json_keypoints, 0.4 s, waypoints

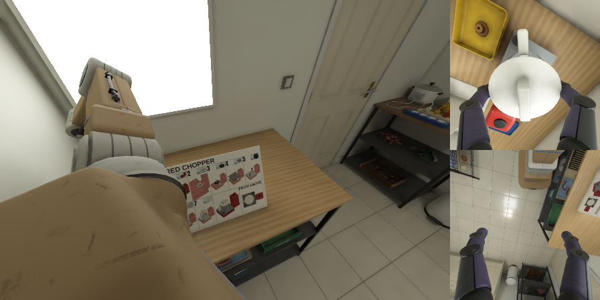R 409 -137 559, 0 0 -100, 0 100 0, 126, tips 0 -74 146, 0 74 147. L -68 705 154, 0 0 -100, -30 95 0, 93, tips 0 55 146, 0 -54 147. Base. Head 57 40. Camera 59 76 721, 41 64 -65, 84 -54 0
{"right": {"points": [409.1, -136.2, 679.4, 408.7, -209.6, 559.6, 408.7, -63.5, 559.2], "thumb": [0.0, -74.4, 146.1], "index": [0.0, 73.6, 146.7]}, "left": {"points": [-68.8, 704.9, 273.8, -85.6, 758.6, 153.7, -51.2, 650.8, 153.9], "thumb": [0.0, 55.4, 146.3], "index": [0.0, -54.3, 147.0]}, "base": [0.0, 0.0, 0.000], "head": [1.001, 0.701]}

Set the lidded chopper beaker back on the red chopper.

{"right": {"points": [409.1, -136.5, 679.5, 408.6, -209.8, 559.6, 408.6, -63.7, 559.3]}, "left": {"points": [-68.4, 704.6, 264.9, -83.1, 751.7, 144.9, -53.2, 657.6, 144.9], "thumb": [0.0, 25.2, 144.3], "index": [0.0, -8.1, 139.0]}, "base": [-0.1, 0.0, 0.000]}
